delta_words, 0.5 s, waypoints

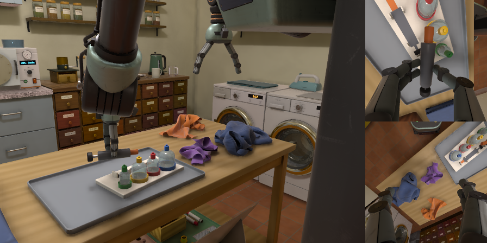R 120 88 986, 0 100 0, -99 0 -17, 126, tips 0 -75 146, 12 74 147, -12 74 147. L -204 320 808, 4 99 -12, 35 -12 -93, 21, tips 0 21 145, 12 -18 147, -12 -18 146. Base. Camera 429, 0 27 96, 100 -2 0

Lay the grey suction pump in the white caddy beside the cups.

R away 1 tipaway 0t500500500i500500500m500500500 L right 48 down 34 away 68 tipaway 3 ccw 29 tipleft 2 close 15t500478490i500518493m500516493 B501500500
